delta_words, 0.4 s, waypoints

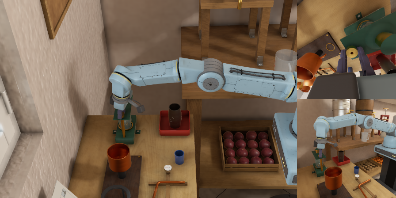R -178 1056 1225, -15 99 4, 31 1 95, 25. Camera 1224, -4 62 78, 100 6 0

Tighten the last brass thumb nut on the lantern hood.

R left 7 up 1 away 7 tipnear 5 cw 45 tipleft 5 close 9
